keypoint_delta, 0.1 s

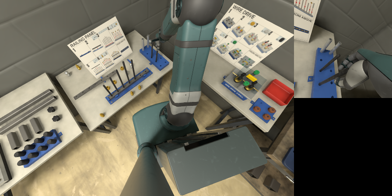R 82 619 655, 0 100 -1, -6 0 100, 22, tips 15 28 124, 24 65 125, 6 63 126. Base. Camera 814, 0 93 36, 100 0 0

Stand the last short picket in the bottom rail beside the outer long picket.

R500500500500500508500500493t500504500i500496500m500495500 B500500500
